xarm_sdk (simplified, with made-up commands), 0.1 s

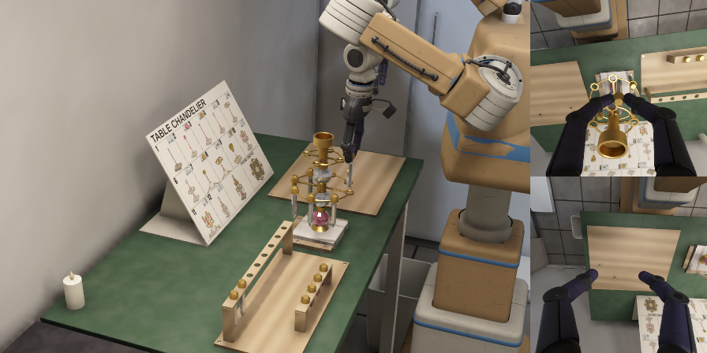R 341 -251 263, 0 0 -100, -1 100 0, 60, tips 0 -39 146, 0 38 147. L 308 139 232, 6 0 -100, 7 100 1, 12, tips 0 15 146, 0 -14 147. Base. Camera -62 1595 934, 33 -83 -45, -93 -37 0
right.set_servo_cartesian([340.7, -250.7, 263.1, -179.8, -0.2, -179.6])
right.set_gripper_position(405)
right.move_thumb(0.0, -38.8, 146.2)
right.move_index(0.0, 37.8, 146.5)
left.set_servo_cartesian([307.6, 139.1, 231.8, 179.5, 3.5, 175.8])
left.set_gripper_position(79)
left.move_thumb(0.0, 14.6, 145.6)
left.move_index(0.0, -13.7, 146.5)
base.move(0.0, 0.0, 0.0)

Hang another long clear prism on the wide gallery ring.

right.set_servo_cartesian([340.6, -251.1, 263.1, -179.8, -0.2, -179.6])
right.set_gripper_position(410)
right.move_thumb(0.0, -39.7, 146.2)
right.move_index(0.0, 38.2, 146.5)
left.set_servo_cartesian([306.9, 123.1, 227.2, 179.9, 3.7, 179.4])
left.set_gripper_position(1)
left.move_thumb(0.0, -2.8, 137.6)
left.move_index(0.0, 13.6, 133.0)
